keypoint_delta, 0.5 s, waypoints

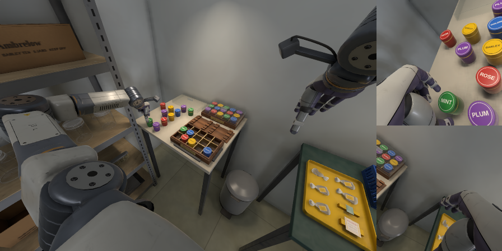R 301 208 275, 0 100 0, 64 0 77, 96, tips 15 -12 123, 21 106 124, 4 106 125, -13 107 122, -28 104 102. L -252 470 632, 0 100 0, 12 0 -99, 33, tips 15 -14 124, 15 -80 125, 7 -44 74, -10 -41 66, -21 -39 60. Base. Camera 543, 0 65 76, 100 0 0

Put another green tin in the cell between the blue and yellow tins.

R500500500 L500523507504500504495500494t500500500m500500500r500500500l501500500
